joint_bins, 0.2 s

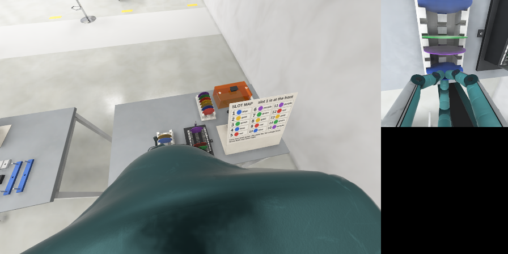R joints -19 -14 114 15 -72 141, 321 87 911, -1 -18 -98, -57 -81 15, 4, tips 0 -9 153, 9 5 153, -10 5 153. Torso joints 845. Base. Camera 91 -17 1720, 44 -13 -89, -28 -96 0

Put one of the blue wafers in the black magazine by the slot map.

128 128 135 127 121 130 2 128 126 128 126 126 128 126 130 128 128 128 128 128
